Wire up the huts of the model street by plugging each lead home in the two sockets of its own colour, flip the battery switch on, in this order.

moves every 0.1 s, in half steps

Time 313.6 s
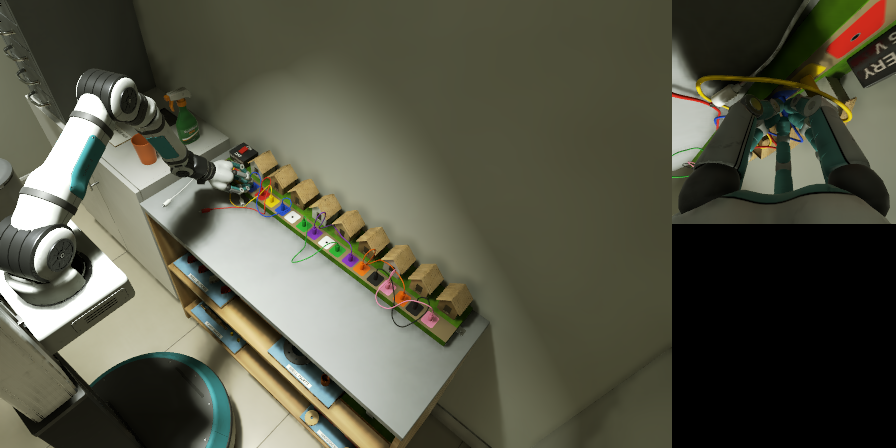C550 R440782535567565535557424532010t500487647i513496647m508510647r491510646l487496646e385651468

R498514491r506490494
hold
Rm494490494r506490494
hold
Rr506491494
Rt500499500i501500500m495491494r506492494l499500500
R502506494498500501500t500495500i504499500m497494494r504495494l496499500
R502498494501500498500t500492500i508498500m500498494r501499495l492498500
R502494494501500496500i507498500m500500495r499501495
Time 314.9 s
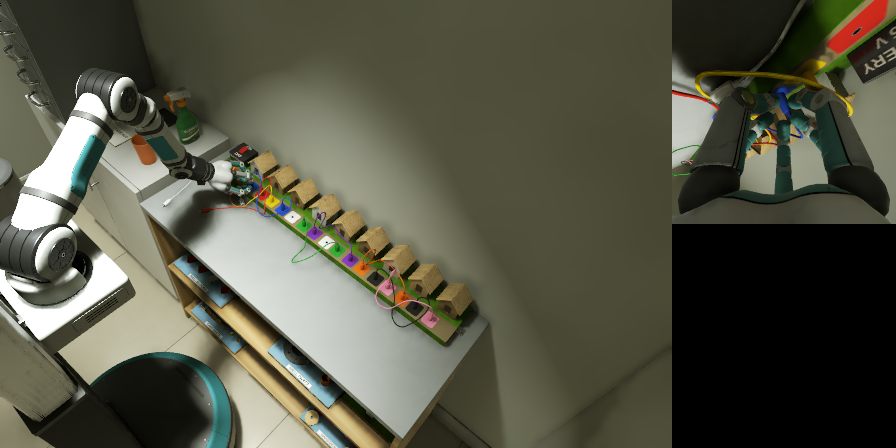C550 R440781535569562536554422531022t500478647i520494647m511513642r489514644l479493646e385650468

hold
R497496495
R479484484496496501500
R456468472492494500500
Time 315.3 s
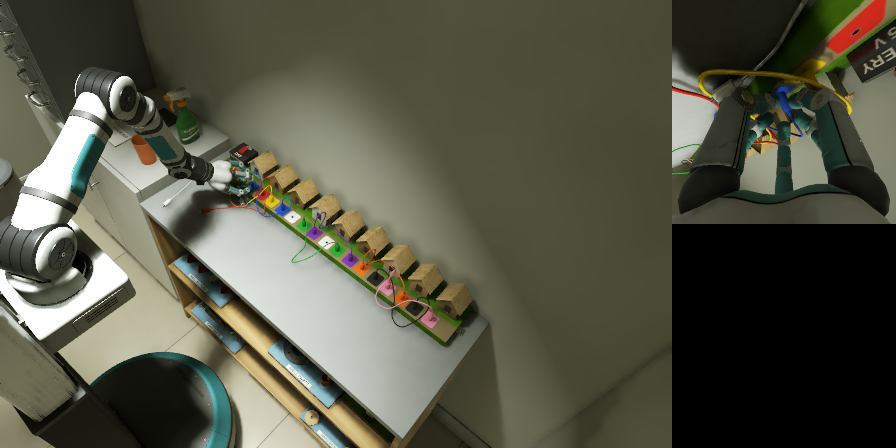C550 R439780534569563536554422533027t500478647i520494647m513517646r488518646l479493647e384649468

R432462461477492492500
R416462457461492484500
R419472460447496480500
R430482467440502484500
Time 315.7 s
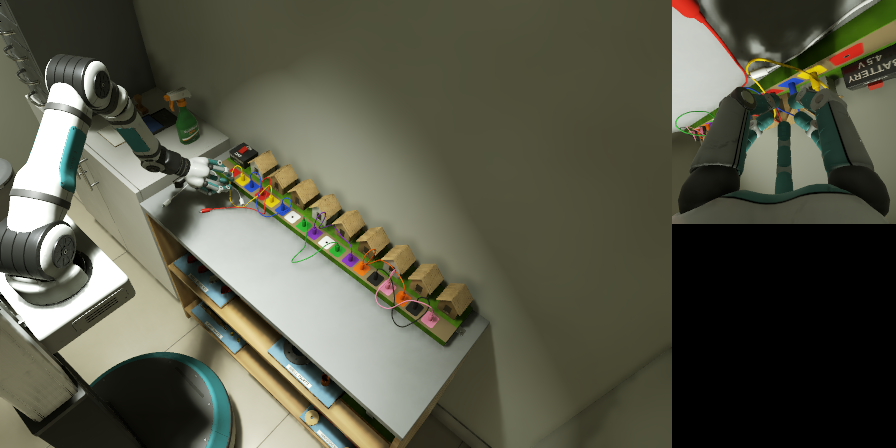C550 R423772525573564524544429554027t500478647i521494647m513517646r488518646l479493647e372641466

R439488472437508494500
R446490476438510507500
R452492479441514522500
R453494482443516537500
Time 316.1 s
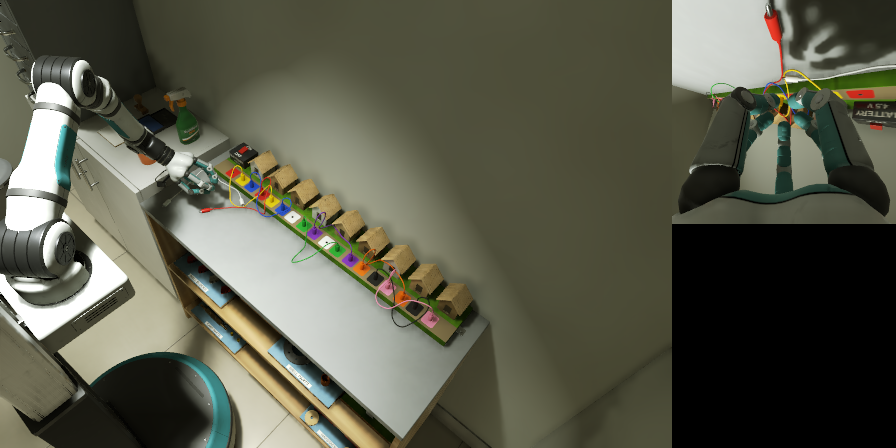C550 R412770519572569490550460577027t500478647i521494647m513517646r488518646l479493647e365643468

R457496483449514553500
R463496484454514566500
R469498486463510579500
R471502484472508590500
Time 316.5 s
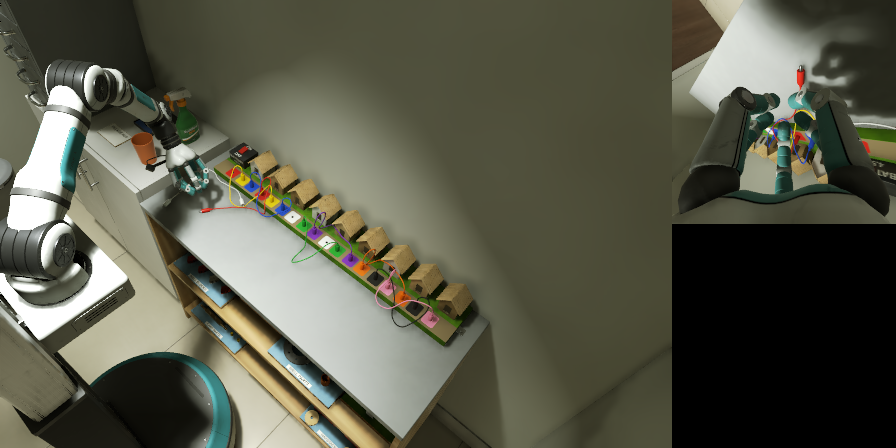C550 R402770515534584458563513577027t500478647i521494647m513517646r487518646l479493647e372646469

R475506483483508591500
R478510482492506587500
R480518480497504567500
R482524481499502545500
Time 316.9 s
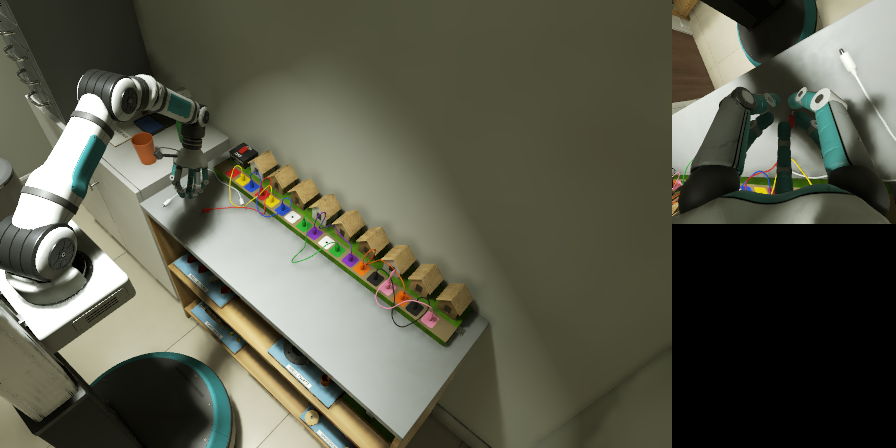C550 R396773512482585450546552572027t500478647i521494647m513517646r487518646l479493647e386652469

R487518486500502525500
hold
R499500496
hold
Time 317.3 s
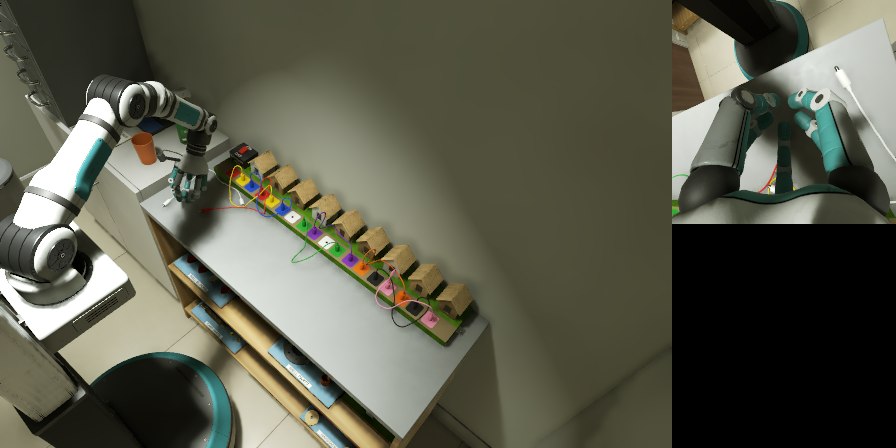C550 R394775510472582450540557572027t500478647i521494647m513517646r487518646l479493647e388655469

hold
hold
R461514521
R425530542
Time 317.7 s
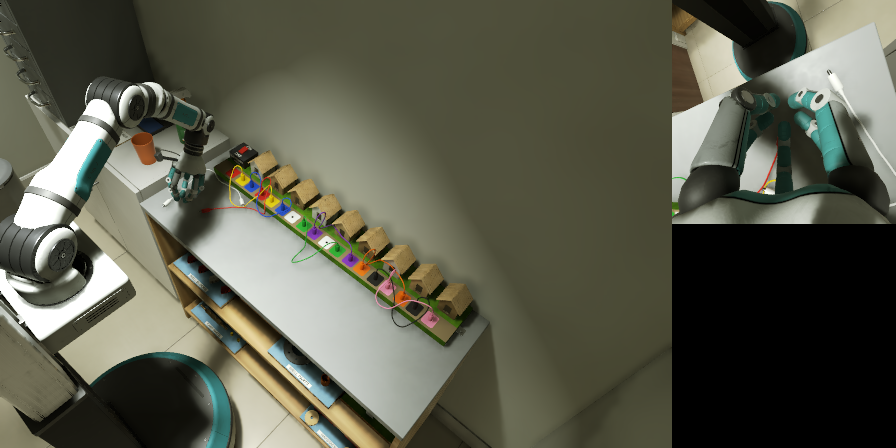C550 R388778513472582450540557572027t500478647i521494647m513517646r487518646l479493647e387656470

R420538545
R439536536500500500500
R459536522
R474534514
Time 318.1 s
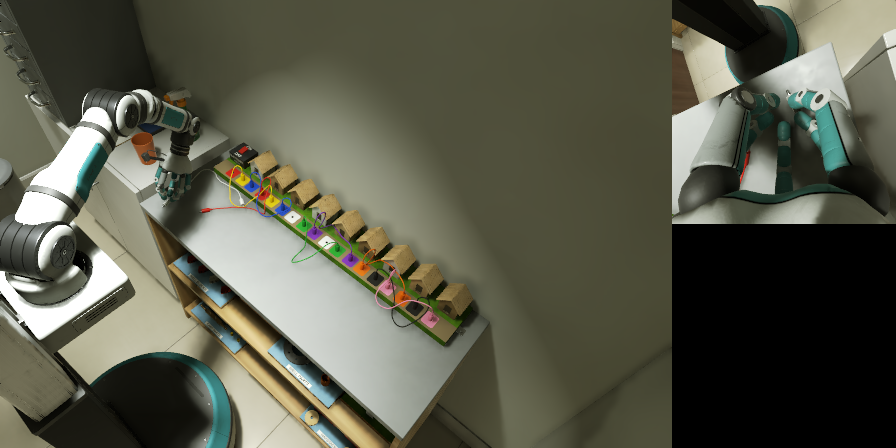C550 R376786521472582450540557571027t500478647i521494647m513517646r487518646l479493647e379667475

R486530507
R491524502
R496514499
R501504498
